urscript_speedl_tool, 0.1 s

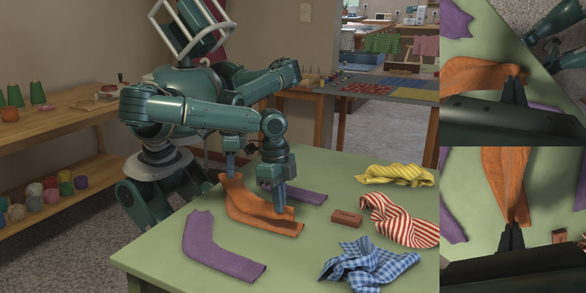R 138 496 901, 12 99 -7, 60 -2 80, 3. L 23 499 1109, -1 100 0, 1 0 100, 3. Base. Camera 1362, -1 35 94, 100 2 0

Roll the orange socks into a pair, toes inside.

speedl(in_tool([-0.015, 0.029, 0.056, 0.00, 0.00, 0.00]), a=5) # right
rq_move(253) # right
speedl(in_tool([-0.027, 0.009, 0.065, 0.00, 0.00, 0.00]), a=5) # left
rq_move(253) # left
set_base([0.000, 0.000, 0.00])
